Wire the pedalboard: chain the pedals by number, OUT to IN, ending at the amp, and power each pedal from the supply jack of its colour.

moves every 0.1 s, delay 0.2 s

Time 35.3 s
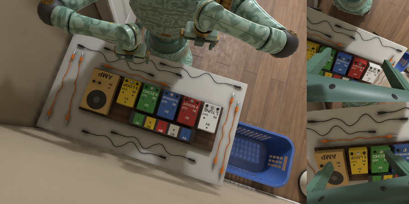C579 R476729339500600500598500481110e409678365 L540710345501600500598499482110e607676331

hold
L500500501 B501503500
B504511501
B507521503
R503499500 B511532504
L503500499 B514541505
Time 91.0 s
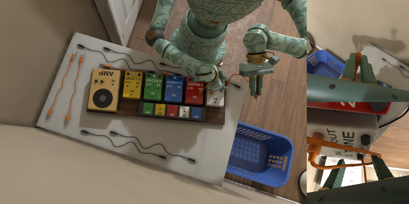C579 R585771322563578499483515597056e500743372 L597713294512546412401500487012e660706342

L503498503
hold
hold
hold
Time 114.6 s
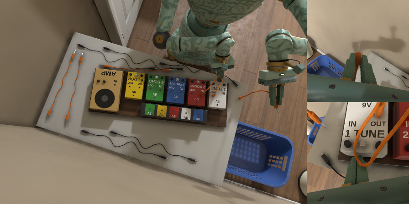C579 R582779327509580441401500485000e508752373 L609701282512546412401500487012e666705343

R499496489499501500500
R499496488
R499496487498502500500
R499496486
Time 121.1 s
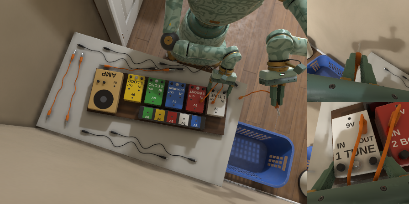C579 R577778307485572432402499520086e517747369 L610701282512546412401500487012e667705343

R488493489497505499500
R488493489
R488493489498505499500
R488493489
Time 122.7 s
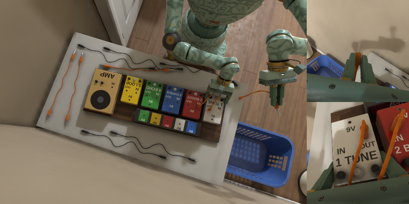C579 R572779295481572433404499526086e520744368 L610701282512546412401500487012e666705343

R488491491497506500500
R489491492497506500500
R489491493
R489491494498506499500
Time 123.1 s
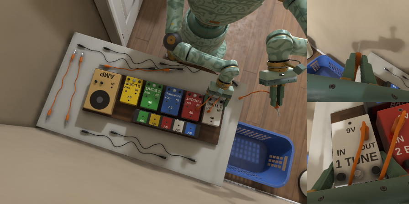C579 R571779292480572434404499528086e521743367 L610701282512546412401500487012e666705343

R489491495
hold
hold
hold
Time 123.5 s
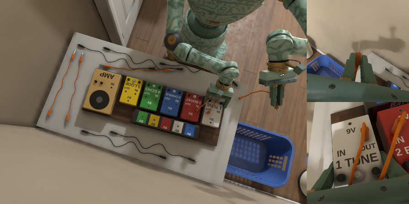C579 R570779291479572434404499529086e521743367 L610701282512546412401500487012e667705343

R491491498497505499500
R491491498497505499510
R491491498497505498504
R492495501498504499500
R495496507
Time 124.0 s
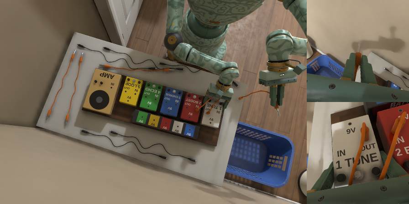C579 R570778290479572433405501530094e521742367 L609701282512546412401500487012e666705343

R497495514499502501497
R500494524
R503492532500502500500
R506490537
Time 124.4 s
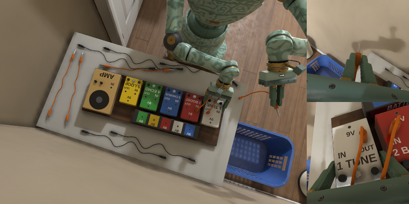C579 R570776293478571433405501531090e520744368 L609702282512546412401500487012e666705343

R508488541501501500469
R509486540504500500500
R506481536507501499500
R504481529511500497500e501488495
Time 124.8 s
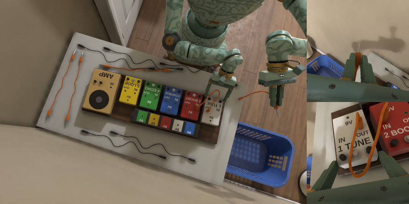C579 R574772308478571433405501532065e520748369 L609701282512546412401500487012e666705343

R499482522512500497500e492472491
R497487513508500498500e492476493
hold
hold
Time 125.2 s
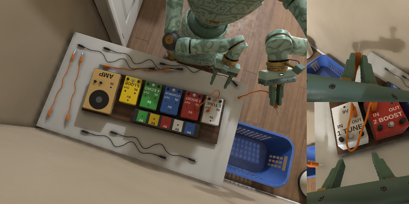C579 R575764319482581444405501532058e518740367 L609701282512546412401500487012e666705343

hold
R500499501
hold
hold
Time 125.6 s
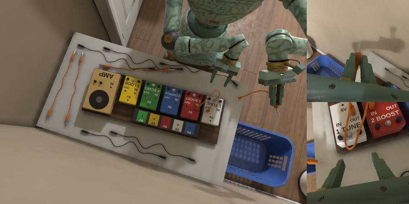C579 R575764320482582445405501532058e518740367 L609701282512546412401500487012e666705343

R500499502501502500500 L500499501501500500500
R501495505504510498500e503473493 L500500502504499501500
R501491508508519497500e506451490 L501500503507499501500
R501490510510523495500e509448492 L502500504509499501500
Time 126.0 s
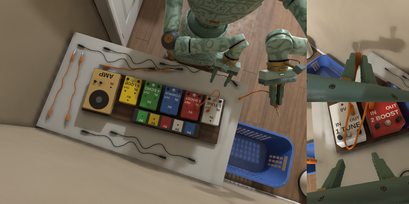C579 R575764320481583447406501535058e519735365 L609701282512547413401500487012e666705343

R501490510510524494500 L502501504510498502500
R500489510510524493500 L501501504509497502500
R501488511510524492500 L501500504508497501500
R501489511509525491500 L502499505507496501500
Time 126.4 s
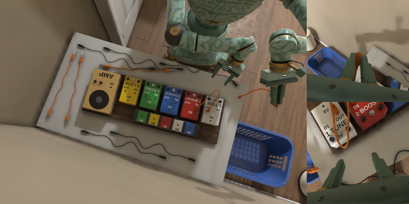C579 R576760324472590467425501566058e523716363 L610702283513559420401500484012e664701344

R502489511507525491500 L503500506506495502500
R502489511506525490500 L504500508505493502500
R502488511505525489500 L505500510504491501500
R501488511504525489500 L505499511503488501500
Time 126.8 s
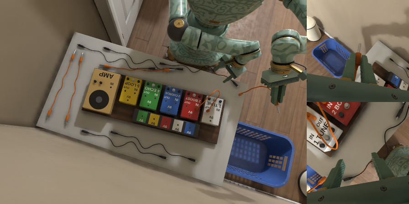C579 R576755328477596487455501589058e523707364 L611702285517567428403500477012e663696345

R502489511504525488500e486496502 L505499512502487501500
R502489511503525488500e483501502 L507499513501486500500e497472511
R502489511501525488500e481500503 L508499514501484500500e494469514
R503489511499525488500 L508498515501483500500e492470514
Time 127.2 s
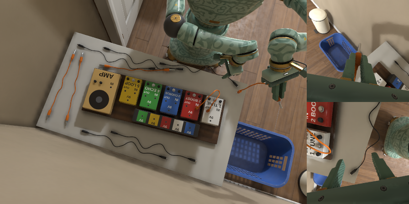C579 R577750333492600499493500600058e516704365 L614703290529570435408500460012e662686348

R503489510499525489500 L507498515500484500500e491471515
R503488510498525489500 L508499515500484500500
R503489510496525489500 L508500515500484500500
R503491508495524489500 L508501514500485500500
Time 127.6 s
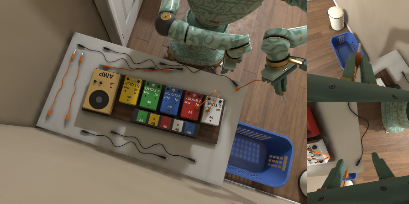C579 R579746337509600497531500595058e507702368 L617702296544570444421500438012e658674354

R505494506495522489500 L507503513500486501500
R508500502494519490500 L505507512500487501500
R510507498494516492500 L504511510500489500500
R512514493494512493500 L503515507501493500500
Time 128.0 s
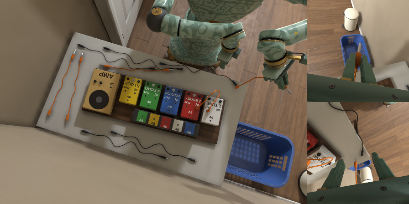C579 R581743340522596483563500578058e501701370 L621704301555570455437499422012e654668359

R515519489493508493500 L503517505501495500500
R517523486494505493500 L502518503500497500500
R517526484494502494500 L500517502
R517528483494501495500 L500515501500499500500
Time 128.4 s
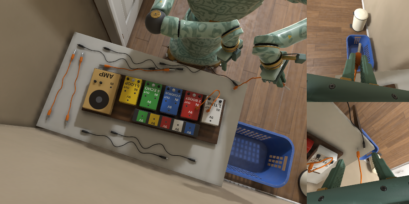C579 R587750336527591469575500566058e502708368 L622711304560570462446500416012e653668358

R515526484495500495500 L501511501
R509516490 L500505501
R503505497498499499500
L500499501
